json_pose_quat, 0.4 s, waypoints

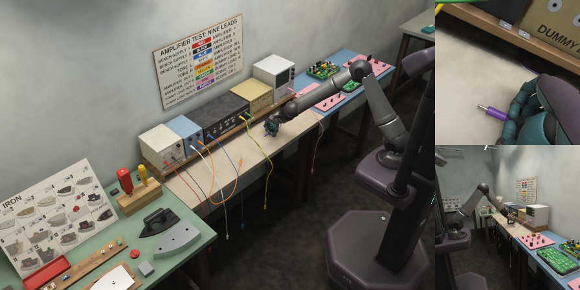R 618 211 795, -2 17 -99, 98 -17 -5, 0, tips 18 39 101, 20 57 100, 6 43 71, -10 40 62, -21 39 56. Base. Camera -464 1393 2113, 60 -46 -65, -65 -76 -6
{"arm": {"position": [0.618, 0.211, 0.795], "rotation": [0.072, -0.763, -0.641, -0.047], "gripper": 0.000, "thumb": [0.018, 0.039, 0.101], "index": [0.020, 0.057, 0.100], "middle": [0.006, 0.043, 0.071], "ring": [-0.010, 0.040, 0.062], "little": [-0.021, 0.039, 0.056]}, "base": [0.000, 0.000, 0.000]}

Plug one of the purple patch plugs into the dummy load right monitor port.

{"arm": {"position": [0.610, 0.214, 0.796], "rotation": [0.085, -0.761, -0.640, -0.063], "gripper": 0.015, "thumb": [0.017, 0.027, 0.106], "index": [0.017, 0.070, 0.109], "middle": [0.006, 0.043, 0.074], "ring": [-0.010, 0.040, 0.066], "little": [-0.021, 0.039, 0.060]}}
